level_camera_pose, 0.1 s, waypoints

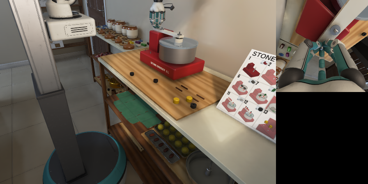R 132 247 1284, 0 100 0, -97 0 -24, 11, tips 0 -13 145, 13 -5 146, 8 11 146, -9 11 146, -14 -5 146. Base. Camera 1347, 0 53 85, 100 0 0
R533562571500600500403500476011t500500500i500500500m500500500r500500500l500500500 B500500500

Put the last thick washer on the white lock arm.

R533562571500600500403500476000t500498499i499501498m500500498r502499498l501501498 B500501500
